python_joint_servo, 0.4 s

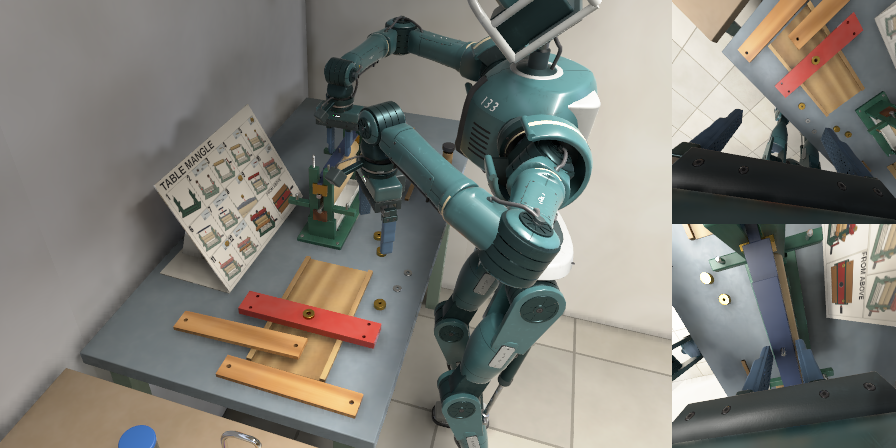R joints 91 45 -90 110 -89 91 -10, 431 -172 195, 0 -1 -100, 96 -26 1, 33. L joints 122 72 -101 126 -71 100 -106, 337 291 305, 1 0 -100, 34 -94 0, 110. Torso joints 480. Base. Camera 350 1136 952, 5 -79 -61, -100 -7 0
right.servo_j([1.588, 0.782, -1.567, 1.914, -1.561, 1.586, -0.173])
right.gripper.move(0.033)
left.servo_j([2.130, 1.260, -1.759, 2.192, -1.238, 1.748, -1.850])
left.gripper.move(0.110)
torso.move(0.480)
base.move(0.000, 0.000, 0.000)

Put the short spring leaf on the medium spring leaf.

right.servo_j([1.594, 0.781, -1.562, 1.914, -1.555, 1.593, -0.173])
right.gripper.move(0.040)
